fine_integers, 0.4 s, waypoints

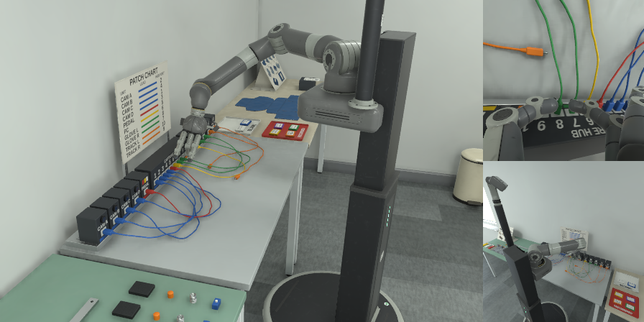R 668 77 71, 5 27 -96, -36 90 24, 17, tips 0 -21 158, 30 122 160, 0 18 160, -30 124 158. Base. Camera -402 1521 820, 45 -80 -40, -87 -50 1
66850,7687,7142,-5354,29652,3952,1660,0,-2144,15791,3034,12165,15974,0,1846,16000,-3034,12370,15797,0,0,0

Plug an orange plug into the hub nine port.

62312,4528,9696,-14141,27495,3521,1596,0,-2131,15857,3034,12557,15584,0,1925,16023,-3034,12484,15714,-32,1,-1
